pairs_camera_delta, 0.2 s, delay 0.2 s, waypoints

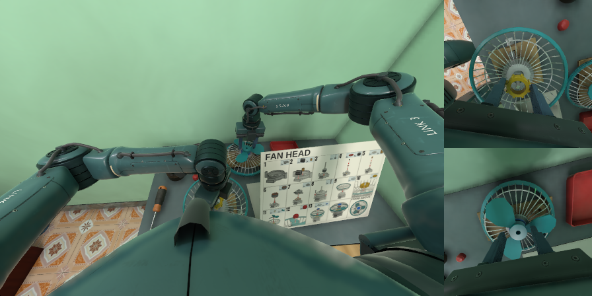R 113 -11 670, 1 67 74, 100 -6 4, 52. L -20 160 456, 0 67 74, 44 -67 60, 50. Base. Head -8 48. Camera 1370, 0 -67 -74

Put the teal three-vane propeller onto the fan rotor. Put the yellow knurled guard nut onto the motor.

R: position x=+0 y=+5 z=+5 rotation rx=+0.1 ry=+0.0 rz=+0.0 | L: position x=+0 y=+15 z=+16 rotation rx=+0.2 ry=+0.1 rz=+0.0 grip=-10 | base forward=+0 left=+0 turn_left=+0.0
